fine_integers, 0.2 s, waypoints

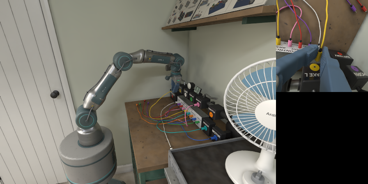R 666 178 156, 1 26 -97, -1 97 26, 11. Base. Camera 268 -860 568, 11 93 -35, 99 -14 -7
66639,17783,15612,-207,31038,4079,1104,0,0,0

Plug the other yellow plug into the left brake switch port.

66822,17828,15243,-237,30974,4060,856,3,3,0
